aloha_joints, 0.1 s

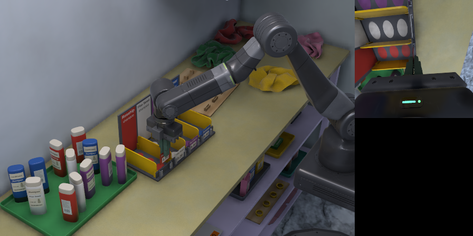R joints -46 48 66 0 66 139, 518 386 96, 0 0 -100, -100 5 0, 2. Torso joints 433. Base. Camera -291 1509 1212, 46 -68 -58, -83 -56 0
[-0.809, 0.843, 1.158, 0.000, 1.143, 2.431, 0.02, 0.433, 0.000, 0.000, 0.000]

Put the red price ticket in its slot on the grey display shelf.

[-0.810, 0.852, 1.165, 0.002, 1.125, 2.430, 0.00, 0.433, 0.000, 0.000, 0.000]
